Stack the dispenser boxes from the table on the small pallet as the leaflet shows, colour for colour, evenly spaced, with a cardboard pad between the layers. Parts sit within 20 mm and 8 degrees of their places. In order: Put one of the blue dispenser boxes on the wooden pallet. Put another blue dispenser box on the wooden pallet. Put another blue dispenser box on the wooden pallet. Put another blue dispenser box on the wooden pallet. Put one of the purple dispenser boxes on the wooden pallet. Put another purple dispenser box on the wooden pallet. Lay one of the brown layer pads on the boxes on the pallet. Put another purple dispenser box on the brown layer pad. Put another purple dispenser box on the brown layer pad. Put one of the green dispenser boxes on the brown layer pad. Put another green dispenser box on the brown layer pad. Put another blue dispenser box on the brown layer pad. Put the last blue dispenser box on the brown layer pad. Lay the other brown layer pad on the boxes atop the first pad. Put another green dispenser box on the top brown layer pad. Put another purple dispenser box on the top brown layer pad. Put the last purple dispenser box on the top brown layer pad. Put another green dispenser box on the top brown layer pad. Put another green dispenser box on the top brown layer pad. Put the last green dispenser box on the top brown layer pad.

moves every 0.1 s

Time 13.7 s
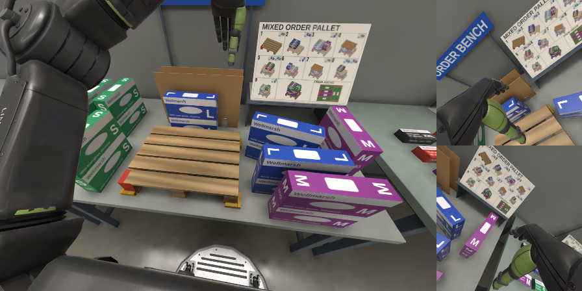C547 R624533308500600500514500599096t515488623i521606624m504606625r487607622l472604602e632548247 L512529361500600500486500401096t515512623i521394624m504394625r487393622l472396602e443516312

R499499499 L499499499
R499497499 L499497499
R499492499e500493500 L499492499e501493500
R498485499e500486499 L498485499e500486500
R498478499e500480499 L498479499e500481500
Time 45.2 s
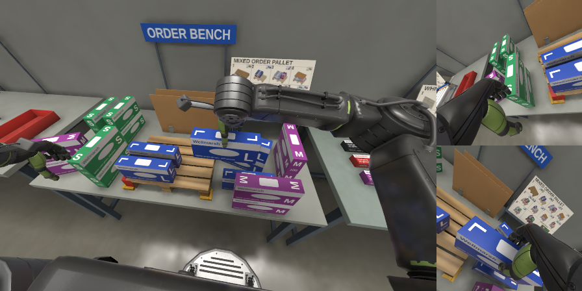C547 R507582335499600501513499599046t515517624i521578625m504578626r488578622l473577610e581545302 L370600320499600501527501404067t515494624i521412625m503412626r487411622l473411609e372555219

B524544501
B527549500
B530553500
B531555501
B531556501
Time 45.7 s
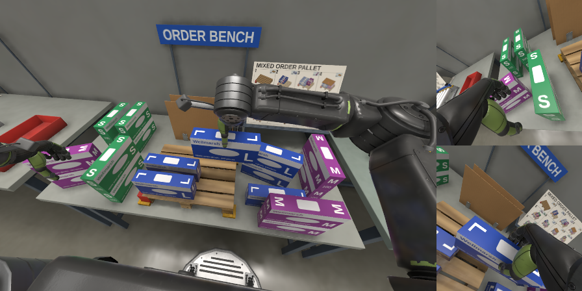C547 R507583335500600500513500599046t515517624i521578625m504578626r488578622l473577610e581545302 L370600320500600500527501404067t515494624i521412625m503412626r487411622l473411609e372555220

B531554500
B529551500
L502498498500500500500 B526546501
B522540501
B518533500
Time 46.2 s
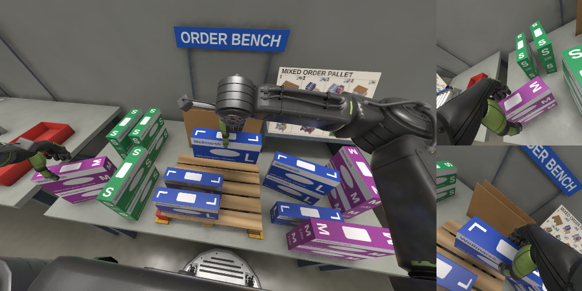C547 R508583334500600500513500599046t515517624i521578625m504578626r488578622l473577610e584544300 L371601319500600500527500404067t515494624i521412625m503412626r487411622l473411609e375555217

B513524500
B508514500
hold
hold
hold
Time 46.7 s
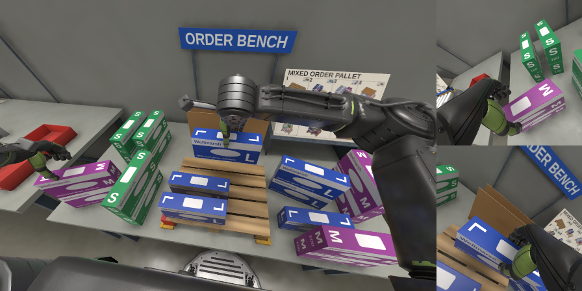C547 R508582334499600500513500599046t515517624i521578625m504578626r488578622l473577610e582545302 L371600320500600500527501404067t515494624i521412625m503412626r487411622l473411609e372555219

hold
hold
hold
hold
hold
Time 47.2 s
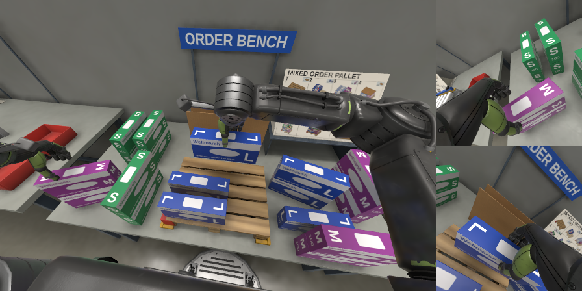C547 R508583335500600500513500599046t515517624i521578625m504578626r488578622l473577610e581545302 L370601320500600500527500404067t515494624i521412625m503412626r487411622l473411609e372555219

hold
Rt499534490
R499499499
R495503499
R490509499
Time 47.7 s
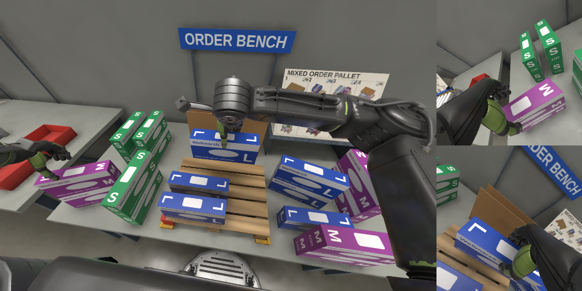C547 R506584335499600500513500599046t514517624i521578625m504578626r488578621l473578610e580545302 L370601320500600500527500404067t515494624i521412625m503412626r487411622l473411609e372555220

R484516498
R478522498
R473528498
R471532498
R473535498500501500500
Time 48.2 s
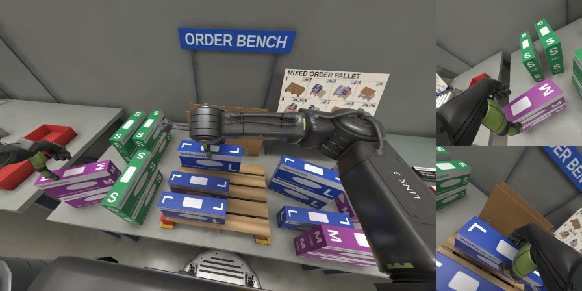C547 R493599335500600500513500599046t514517624i521578625m504578626r488578621l473578610e569552305 L370601320500600500527500404067t515494624i521412625m503412626r487411622l473411609e372555220

R477536498e474518502
R484534498e481516501 Le501499500
R490529499e487514500
R496523498e493517499
R499511498e495513499
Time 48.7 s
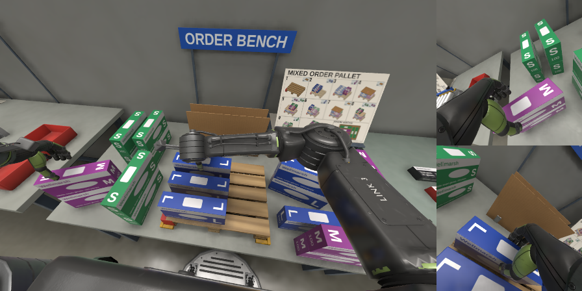C547 R486615334499600500514501599046t514517624i521578625m504578626r488578621l473578610e560562306 L371600320500600500527500404067t515494624i521412625m503412626r487411622l473411609e372555220

R501505498e498508499
hold
hold
hold
R501504499
